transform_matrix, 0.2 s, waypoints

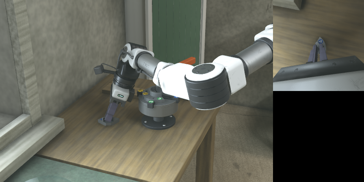R 770 -106 27, 40 0 -92, 0 -100 0, 9. Base. Camera 695 1112 687, -1 -90 -43, -100 3 -3
matrix: 0.918 -0.001 0.397 0.770 -0.001 -1.000 0.000 -0.106 0.397 0.000 -0.918 0.027; gripper: 0.009
base: 0.000 0.000 0.000

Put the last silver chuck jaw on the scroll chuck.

gripper: 0.000
